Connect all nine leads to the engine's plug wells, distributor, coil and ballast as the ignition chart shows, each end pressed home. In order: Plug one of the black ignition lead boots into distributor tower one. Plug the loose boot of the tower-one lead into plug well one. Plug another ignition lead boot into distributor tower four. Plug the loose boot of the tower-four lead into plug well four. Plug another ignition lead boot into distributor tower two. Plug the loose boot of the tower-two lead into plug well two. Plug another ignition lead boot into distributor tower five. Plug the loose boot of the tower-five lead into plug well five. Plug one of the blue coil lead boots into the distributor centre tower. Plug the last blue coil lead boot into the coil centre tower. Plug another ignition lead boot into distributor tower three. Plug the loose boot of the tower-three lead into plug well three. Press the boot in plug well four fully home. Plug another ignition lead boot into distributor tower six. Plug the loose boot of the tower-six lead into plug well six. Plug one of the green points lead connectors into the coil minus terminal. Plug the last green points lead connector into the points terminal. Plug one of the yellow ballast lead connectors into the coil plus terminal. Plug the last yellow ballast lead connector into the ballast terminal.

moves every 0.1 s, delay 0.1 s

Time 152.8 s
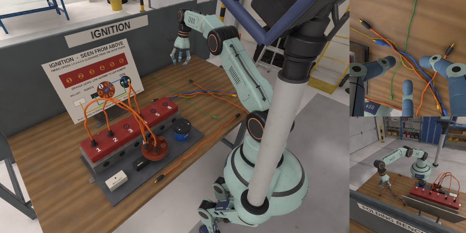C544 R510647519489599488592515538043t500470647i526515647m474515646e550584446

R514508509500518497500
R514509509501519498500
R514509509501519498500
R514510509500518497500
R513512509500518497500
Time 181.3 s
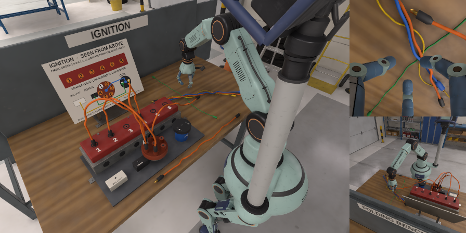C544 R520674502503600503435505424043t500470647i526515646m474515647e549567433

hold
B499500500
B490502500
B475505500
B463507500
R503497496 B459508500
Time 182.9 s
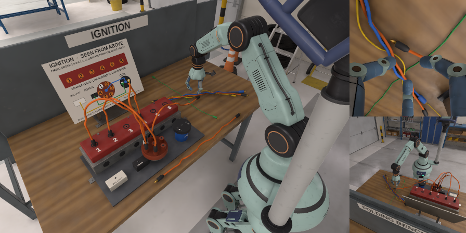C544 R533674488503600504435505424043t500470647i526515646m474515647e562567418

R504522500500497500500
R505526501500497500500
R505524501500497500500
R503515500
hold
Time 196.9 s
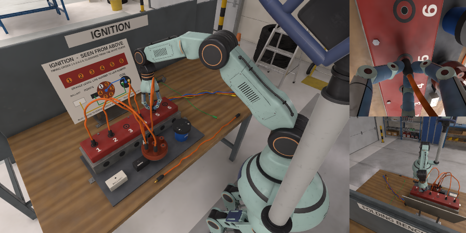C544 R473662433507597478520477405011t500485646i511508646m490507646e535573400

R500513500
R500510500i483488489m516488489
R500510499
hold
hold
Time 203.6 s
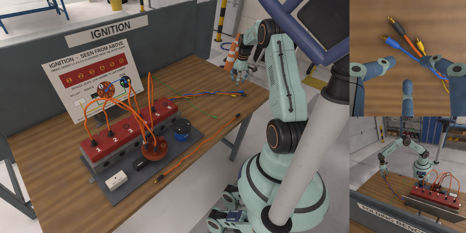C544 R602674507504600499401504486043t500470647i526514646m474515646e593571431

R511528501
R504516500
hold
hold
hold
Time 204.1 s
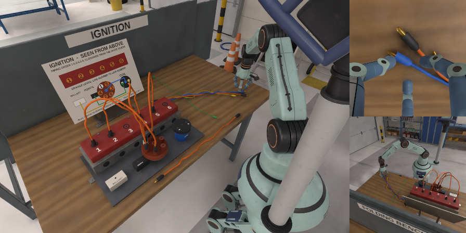C544 R608686508505600500401505491043t500470647i526514646m474515646e596577435

hold
hold
Ri495498500m505497500
hold
Ri495497500m505497500
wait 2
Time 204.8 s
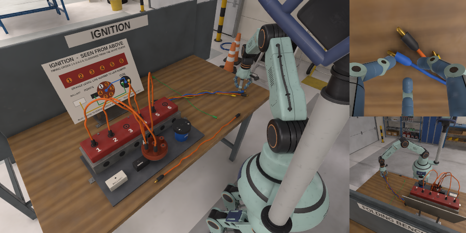C544 R608686508505600500401505490036t500470647i521512646m479512646e596577435

Ri499500500
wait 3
R503507501
R506513502
R506513502
R505510501
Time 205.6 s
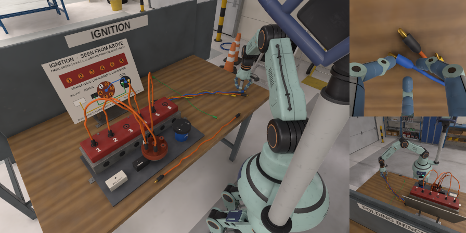C544 R610689508505600500401505490034t500470647i520512646m480511646e597579437

R504508500
R503506500t500499500
R501504500
hold
Rt500499500i500499501
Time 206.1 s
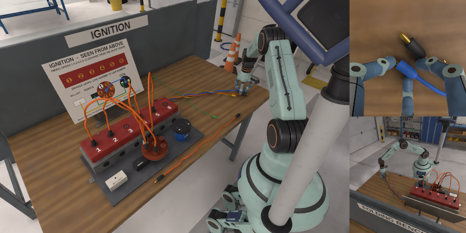C544 R611692508505600500401505490034t500470646i520512646m480511646e598581438

Ri501499501
hold
hold
Rt500500501
Ri502500500
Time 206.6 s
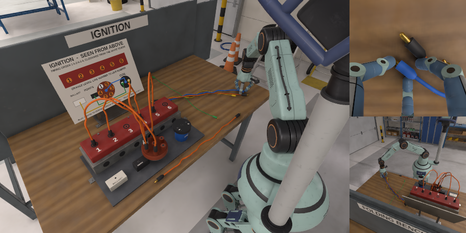C544 R611692509505600500401505490034t500470646i519511647m480511646e598581438

Ri497497501m504498501
Rt500500501
Rm504498500
Rt500500499m504498500
hold
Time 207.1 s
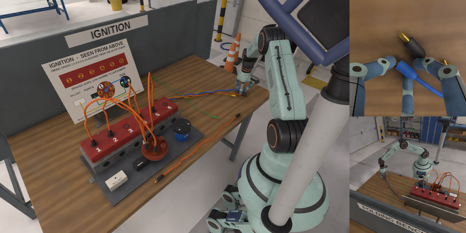C544 R611692508505600500401505490029t500470647i517509648m484509647e598581438

Rt500499498m502499499
hold
Rt500499500m501499499
Rt500500502
Rm502499500
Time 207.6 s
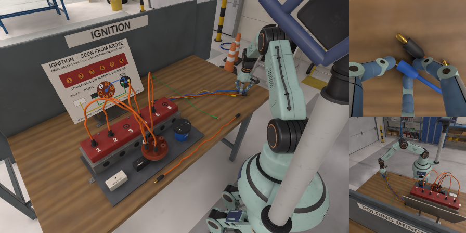C544 R611693508505600500401505490027t500470645i517508648m486508647e598581438

Rt500501503
Rt500501502
Rt500501501
R500502500t500500499m502500499
R500502500500500498500t500497499i499499500
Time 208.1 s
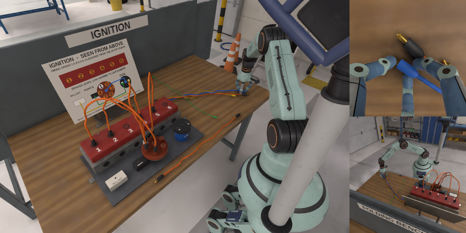C544 R611692508505600501401505490026t500471648i517508648m486508647e598581438

R498500500501500490500t500497499i498499500
R496499499502500484500t500497499i498498500
R495498499502500482500m500499499
R496497500502500481500t500501500
R496497500502500480500m500500499
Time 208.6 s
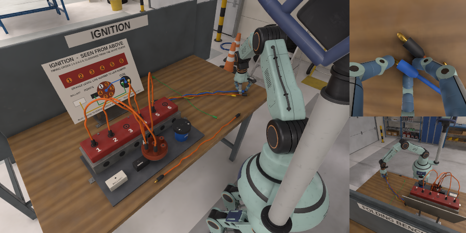C544 R611692508525597502404525491027t500468646i517507649m487508647e591580437

R496498500502500480500
R496498500502500481500
R496498500502500481500
R496498500502500481500
R497499500502500481500
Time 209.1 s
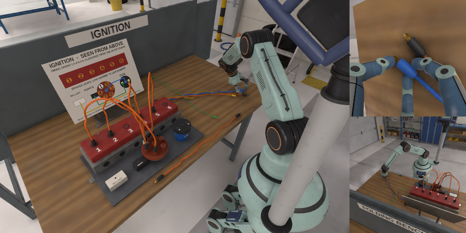C544 R610690508558582506419558493027t500469647i516507648m486507646e580584438

R497499500502500480500
R497499500501500480500
R497499500502500481500
R498499499502499481500
R498499499502500481500
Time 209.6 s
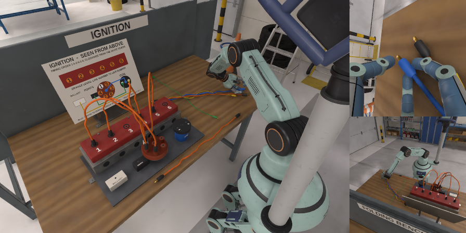C544 R609688508585553508447585495027t500469647i516507648m486508646e569598441

R497500500502500484500
R499500500501500491500
hold
R501500499500500499500
hold
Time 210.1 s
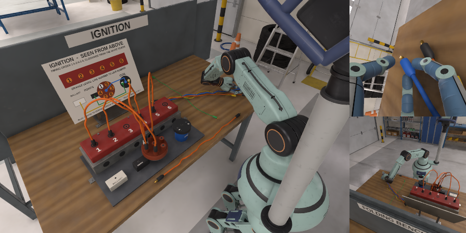C544 R609687508593536509464593497027t500469647i516507648m486508646e566605442

hold
hold
hold
hold
hold
Rt500503500i500502500m503499500
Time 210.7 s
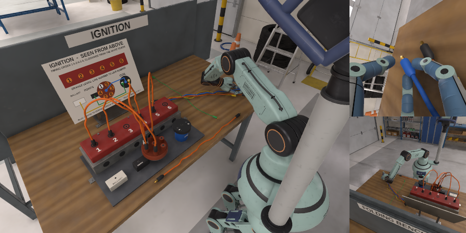C544 R609687508593536509465593497026t500469647i516507648m486508646e566605442

Rt500503501i492500497
Ri492501497m503500500
Rt500503501i492501497m503500500
Rt500504500i492500497m504500500
Rt500505500i493499498m504501500
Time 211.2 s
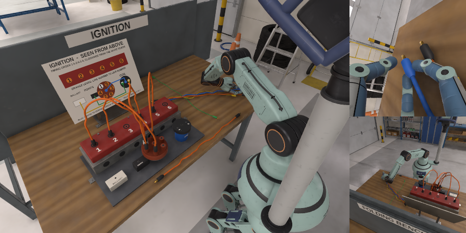C544 R609687508593536509465593497024t500473648i513509648m485508648e566605442

Rt500506500i494498498
hold
hold
hold
hold
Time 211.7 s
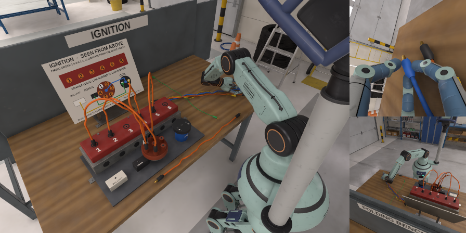C544 R609687508593536509465593497019t500480648i513508648m484510649e566605442

hold
Rt500497499i496496498
Ri496495498
Rt500497499i496495498
Rt500497499i494497497
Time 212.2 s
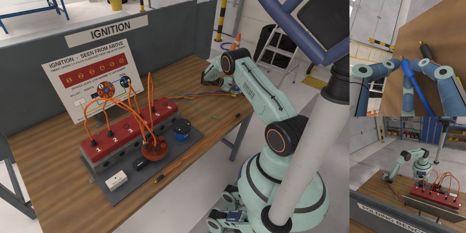C544 R609687508593536509465593497020t500477647i513504647m485510649e566605442

Rt500498500i492500497m505498498
hold
hold
hold
hold
Rt500503501i495503500m504496499
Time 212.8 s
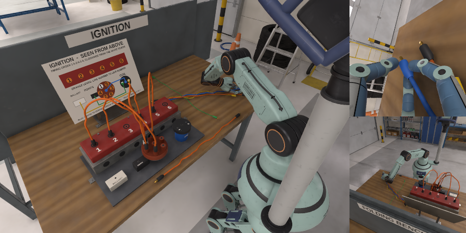C544 R609687508593536509465593497020t500475647i511504646m485510649e566605442

hold
Rt500504500
Rt500506499i494502499
Ri493501498m504497498
Ri493499497
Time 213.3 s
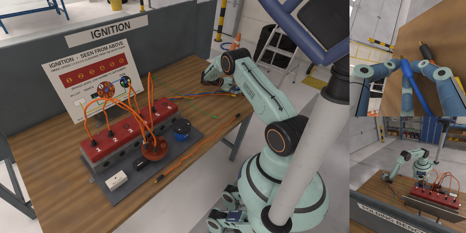C544 R609687508593536509465593497018t500480647i511507648m484508649e566605442

hold
Ri501495499
Ri501495499m504498499
Rt500502499i500495498
Rt500504499i499495498m503497499
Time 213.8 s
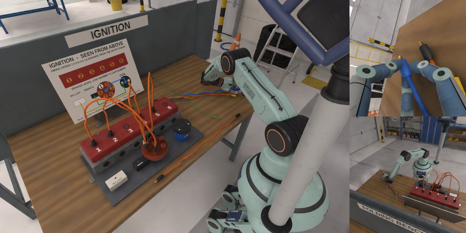C544 R609687508593536509465593497015t500482647i510506648m485507649e566605442

Rt500505498i497495497
Rt500506498i495496498
R500499500t500503499i496500499m508497497
R500492501t500507497i491497495m513494493
R500482502t500511495i486493492m518491490
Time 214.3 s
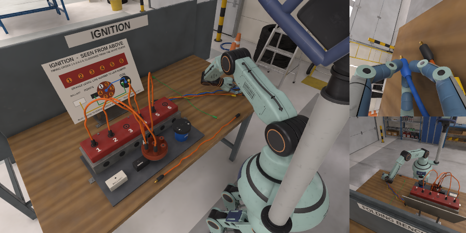C544 R609687508593536509465593497014t500482647i510505647m486506649e566605442

R500470505501501501500t500512495i485492491m518490490
R501460509503501502500
R503454514505502502500t500511495i485492491m516490490
R504450518506503503500
R505448520508503503500
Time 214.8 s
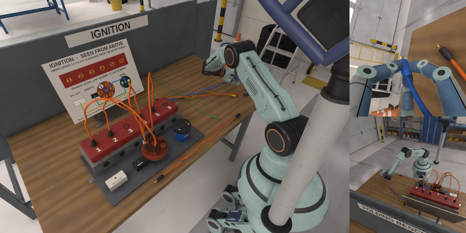C544 R609670512592537509462593502011t500483647i510505647m488507648e568595439

R506449520509503503500
R507448518509503504500
R508447516508503504500
R508446514508503503500t500512494i484491490m516489490
R508447511509503503500t500513493i482490488m518488488
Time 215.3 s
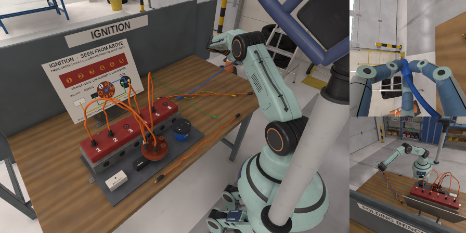C544 R613638523590543510456587519011t500483647i510504647m488506648e575584436

R508446509509502503500t500515493i480489487m520487487
R509446506508502503500t500515492i479489486m521486486
R510445503508502503500
R509446501508502503500
R507445498508501503500
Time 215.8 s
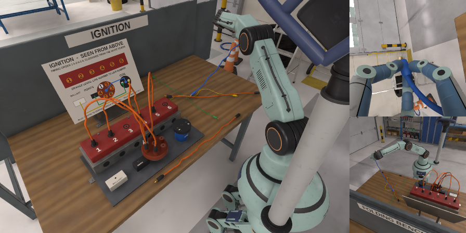C544 R617612526587547513452581533011t500483646i510504647m488506648e578578433

R506447493507500502500
R504448485504500502500
R500452477500500503500t500510496i485492491m515489491
R495460467496499503500
R491470458492498504500
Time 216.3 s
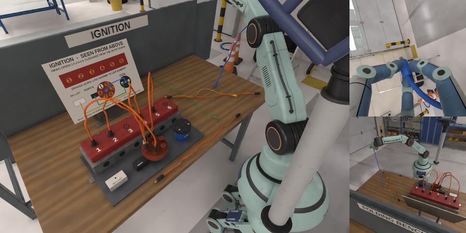C544 R619581518584551516447575540011t500483647i510504647m488506648e581563422

R489479452490497505500t500512494i484492490m516489490
R488485448488497506500t500514493i482491488m518488488
R488491447488498506500t500515493i481490487m519487487
R489496452489498506500t500515492i480489486m520486486
R493499470492499504500
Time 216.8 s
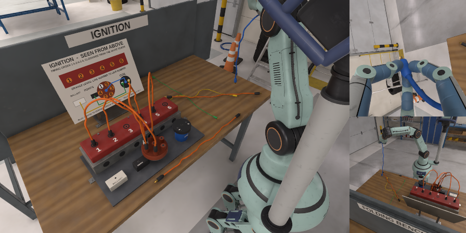C544 R613572491579561510438576522011t500483646i510504646m488506648e582545399

R497500490
R499501500499501501500t500513494i483490489m517487489
R500501501t500511496i485492491m514489491
hold
hold
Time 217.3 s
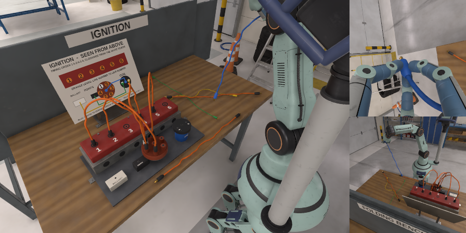C544 R612572486577563508436575518011t500483647i510504646m488506648e582545397

Rt501512495
hold
hold
hold
hold
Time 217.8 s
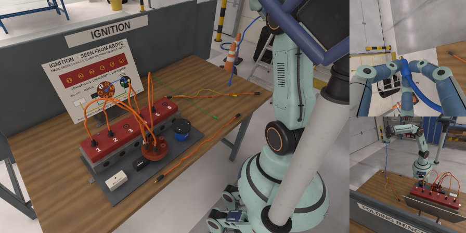C544 R612572486577563508436575519011t500483647i510504646m488506648e582545397

hold
hold
hold
hold
R494502478496498503500
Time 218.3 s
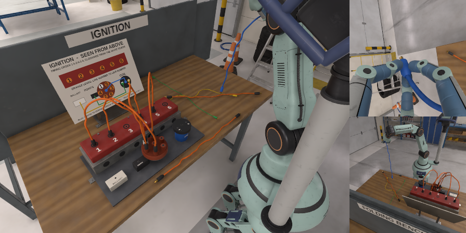C544 R612572486577563508436575519011t500483647i510504646m488506648e582545397

R488504456492497506500
R484506446490496508500t501513494i485491490m515489491
R483511449491496508500t501514493i483490489m517488489
R481516452491496508500t501516492i481489487m519487487
R478519455492496509500t501516492m520486487
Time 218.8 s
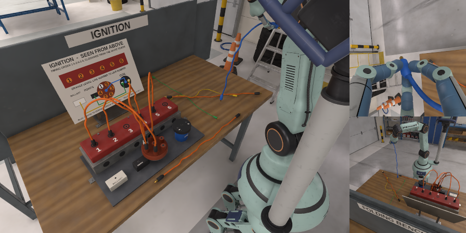C544 R605576465570571504429570505011t500483647i510504646m488506648e584538379

R474522458493496510500t501516492
R471526461495497510500t501516492i481488487
R467528468497497510500
R463529474498497511500
R459530478498498511500
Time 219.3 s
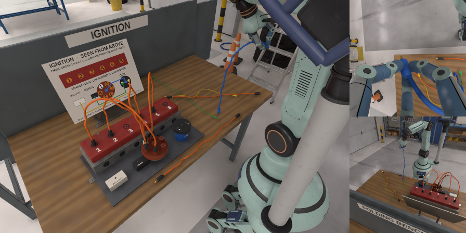C544 R590589443558581502419558493011t500483647i510504646m488506648e588534363

R458530481499499511500
R457530484501500511500
R456528485501500511500
R454528485501500511500
R454528485501501511500
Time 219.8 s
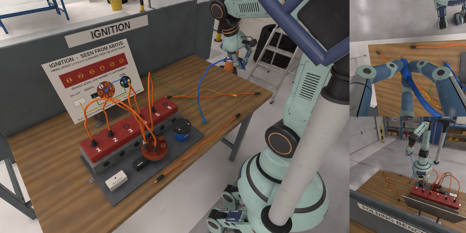C544 R567605433543590503410543491011t500483647i510504646m488506648e590534361

R454527485500502511500
R454526484500502511500
R455526483500502511500
R455525482500502511500
R455525481500501512500
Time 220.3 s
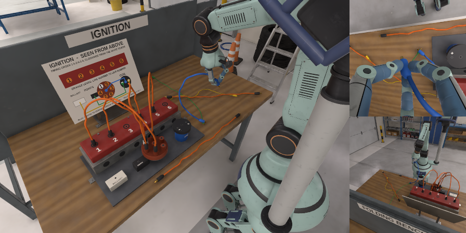C544 R540622423524597504403524494011t500483647i510504646m487505648e585535366

R455526480500501512500
R456526478499501513500
R457527477499501513500
R457526478500501514500
R457526477500501515500
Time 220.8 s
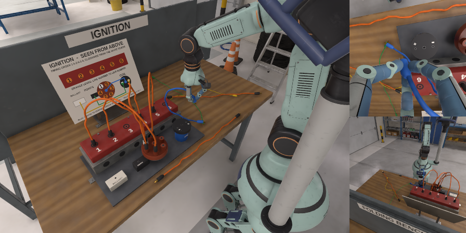C544 R518634413506600503400506495011t500483647i509504646m487505648e581536368

R458526477500501515500
R458526476500500515500
R459524474500500514500
R460524471501500513500
R462521467501500511500
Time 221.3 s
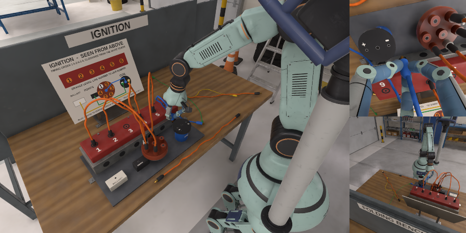C544 R495648400481598504402482496011t500483647i509503646m487505648e573538370

R467517465500500507500i481491487m523489485
R473514469499500504500
R480510476
R489505486
hold
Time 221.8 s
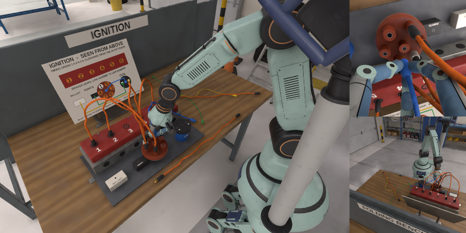C544 R479657384471596505404471497011t500483647i509504646m487505648e562541369

hold
hold
hold
hold
hold
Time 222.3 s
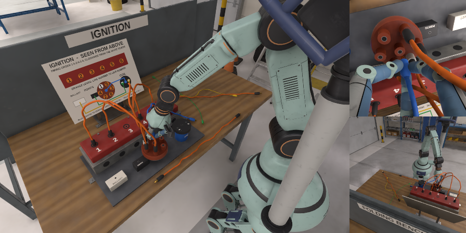C544 R478657383471596504404471497011t500483647i509504646m487505648e562542369

hold
hold
hold
hold
hold
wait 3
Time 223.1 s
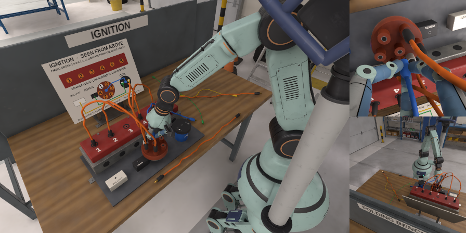C544 R478657383471596504404471497011t500483647i508504646m487505648e562542369

hold
hold
hold
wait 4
R499504499502499500500
R499506499503499499500
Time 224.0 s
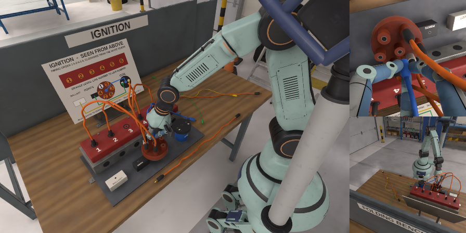C544 R478657383471596504404471497011t500483647i508504646m487505648e562542369

R499508498503499499500
R500509499502500499500
R500508500501500499500
R500507500
R500508500
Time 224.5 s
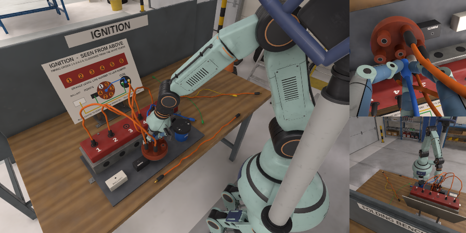C544 R478660382471595509404471495011t500484646i509505646m488507648e560543368

R500509500
R500509500
R501507500
hold
R499503500500500499500
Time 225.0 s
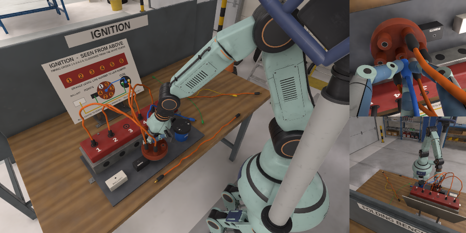C544 R478662382471595509404472495011t500484646i509505646m488506648e559543369

hold
hold
hold
hold
hold
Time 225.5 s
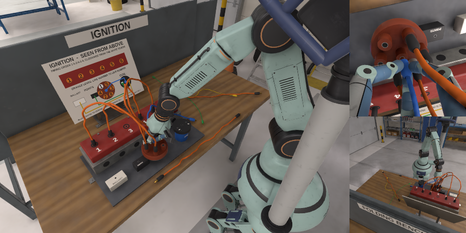C544 R478663382472596509404472496011t500484646i509505646m488507648e558543369

hold
hold
R499504500
R499507500
R500509500
R500510500
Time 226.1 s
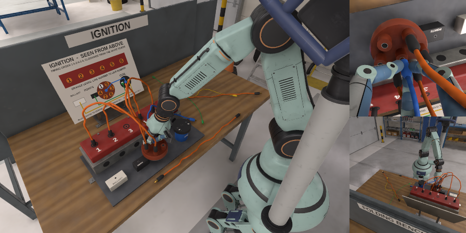C544 R478663382472596509404472496011t500484646i509505646m488507648e557544369

R499509500
R499511500
R499513500
R499514500
hold
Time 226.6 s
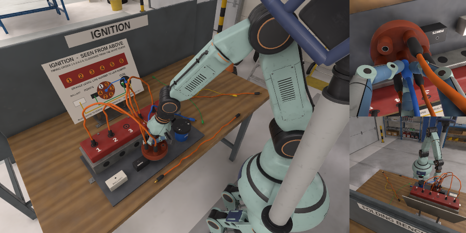C544 R478666382472595509404472495010t500485646i509505646m488507648e556544369

R499510500
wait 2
R498507500
R498503500
R498501500
R499499500
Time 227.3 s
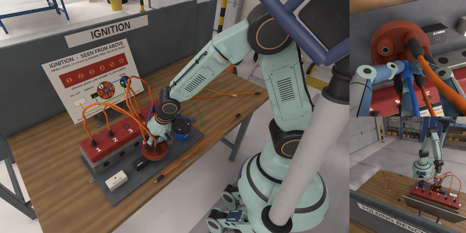C544 R478666382472596509404472495010t500485646i509505645m487507648e556545369

R499498500
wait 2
Rt500513494i484491490m521488487
Rt500505497i494496496m510494493
Rt500497500i506503500m498501498
Rt500494501i510506501m494504499
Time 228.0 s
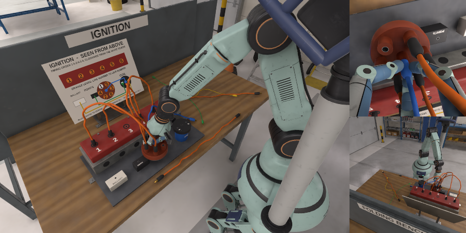C544 R478666382472596509404473496012t500483646i510505646m487507648e556544369

Rt500494501i510507501m494505499
Ri509506501m494505499
Rt500499500i506503501m495505500
Rm495505500
R501497500i502501500m496505501
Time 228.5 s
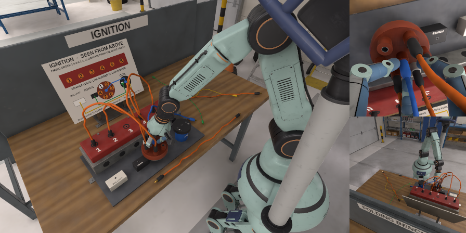C544 R478666382472596509404472496029t500477647i521512647m482510646e556544369

R503493500m496504501
R507487499i499500500
R511480499i499499500m497503501
R514477498i498499500
R514477498i498498500m500501501
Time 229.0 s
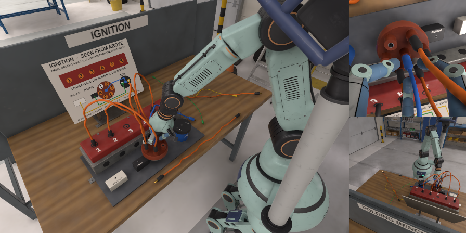C544 R482659382472596509404472495032t500477647i521513647m478513646e562542368

R511482498m501500501
Rm501499501
R501499500i499499500m502498500
Rm502498499
Rm502498499
